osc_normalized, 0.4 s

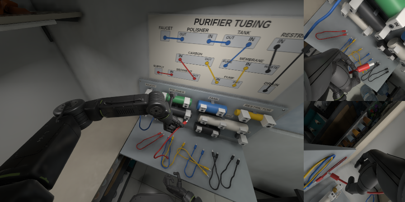R 264 -101 91, 99 9 -15, -13 94 -31, 14, tips 14 20 91, 14 59 91, 5 36 62, -8 34 55, -18 33 50. L 388 -140 333, -28 -85 -44, -39 -32 87, 0, tips 15 -32 90, 16 -46 92, 6 -38 53, -8 -36 47, -18 -35 43. Base. Head 0 44. Camera 134 -1 746, 72 0 -69, 0 -100 0

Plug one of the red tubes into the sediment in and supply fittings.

[0.000, 0.000, 0.000, 0.000, 0.000, 0.000, 0.64, 0.000, 0.000, 0.000, 0.000, 0.000, 0.000, 0.000, 0.000, 0.000, 0.000, 0.000, 0.000, 0.000, 0.000, 0.000, 0.000, 0.000, 0.000, 0.000, 0.000, 0.000, 0.99, 0.000, 0.000, 0.000, 0.000, 0.000, 0.000, 0.000, 0.000, 0.000, 0.000, 0.000, 0.000, 0.000, 0.000, 0.000, 0.000, 0.000, 0.000, 0.000, 0.000]
